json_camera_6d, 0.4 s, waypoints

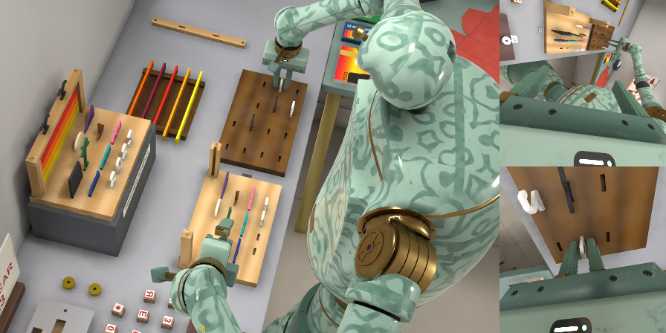R 84 -221 2194, -8 60 79, -97 -23 7, 17. L -54 161 1545, 13 -20 97, 22 -95 -23, 110. Base. Camera 1628, 9 -60 -80
{"right": {"position": [0.084, -0.221, 2.194], "rotation": [-0.222, 0.766, -0.603, -0.971, -0.227, 0.069], "gripper": 0.017}, "left": {"position": [-0.054, 0.161, 1.545], "rotation": [-0.965, -0.248, 0.081, 0.224, -0.947, -0.229], "gripper": 0.110}, "base": [0.000, 0.000, 0.000]}

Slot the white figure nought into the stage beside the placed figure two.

{"right": {"position": [0.085, -0.223, 2.191], "rotation": [-0.222, 0.766, -0.603, -0.971, -0.227, 0.069], "gripper": 0.000}, "left": {"position": [-0.054, 0.161, 1.545], "rotation": [-0.965, -0.248, 0.081, 0.224, -0.947, -0.229], "gripper": 0.110}, "base": [0.000, 0.000, 0.000]}
